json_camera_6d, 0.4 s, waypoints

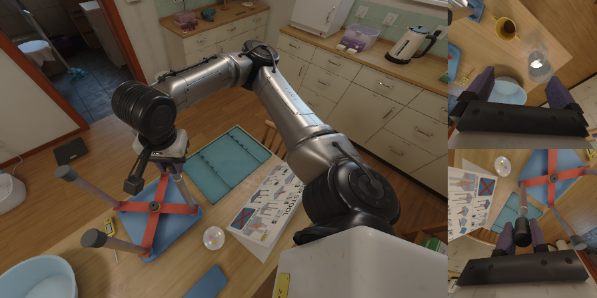R -126 36 419, 0 58 82, -100 -5 3, 29. L -311 534 232, 0 58 81, -38 75 -54, 94. Base. Camera 809, 0 -58 -82
{"right": {"position": [-0.126, 0.036, 0.419], "rotation": [-0.058, 0.815, -0.577, -0.998, -0.047, 0.034], "gripper": 0.029}, "left": {"position": [-0.311, 0.534, 0.232], "rotation": [0.925, 0.311, -0.221, -0.381, 0.753, -0.536], "gripper": 0.094}, "base": [0.000, 0.000, 0.000]}

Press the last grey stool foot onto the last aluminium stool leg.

{"right": {"position": [-0.127, 0.038, 0.422], "rotation": [-0.058, 0.814, -0.577, -0.998, -0.047, 0.033], "gripper": 0.021}, "left": {"position": [-0.311, 0.534, 0.232], "rotation": [0.925, 0.310, -0.221, -0.381, 0.754, -0.536], "gripper": 0.094}, "base": [0.000, 0.000, 0.000]}
